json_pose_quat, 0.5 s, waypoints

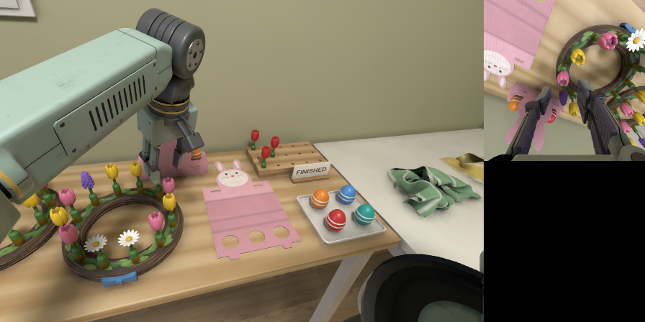R 668 -91 148, 25 -3 -97, 9 100 0, 45. Camera 311 132 455, 49 -66 -58, -77 -64 8
{"arm": {"position": [0.668, -0.091, 0.148], "rotation": [0.129, 0.045, 0.991, -0.008], "gripper": 0.045}}

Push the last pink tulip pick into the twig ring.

{"arm": {"position": [0.663, -0.058, 0.258], "rotation": [0.130, 0.028, 0.991, -0.004], "gripper": 0.111}}
